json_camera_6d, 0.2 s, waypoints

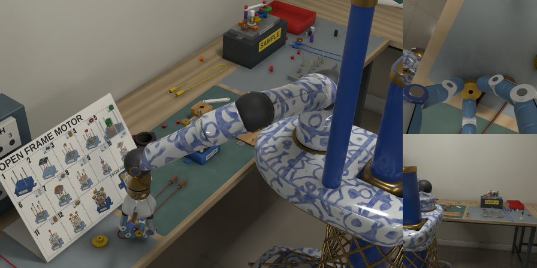R -172 274 1665, -5 80 60, -79 -40 47, 18, tips 0 -16 146, 16 9 146, -15 8 146. Base. Camera 1257, 0 -79 -61
{"arm": {"position": [-0.172, 0.274, 1.665], "rotation": [-0.617, 0.446, -0.648, -0.785, -0.402, 0.471], "gripper": 0.018, "thumb": [0.000, -0.016, 0.146], "index": [0.016, 0.009, 0.146], "middle": [-0.015, 0.008, 0.146]}, "base": [0.000, 0.000, 0.000]}

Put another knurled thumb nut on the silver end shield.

{"arm": {"position": [-0.171, 0.254, 1.652], "rotation": [-0.617, 0.446, -0.648, -0.785, -0.402, 0.471], "gripper": 0.003, "thumb": [0.000, -0.004, 0.141], "index": [0.000, -0.001, 0.137], "middle": [0.001, -0.001, 0.137]}, "base": [0.000, 0.000, 0.000]}
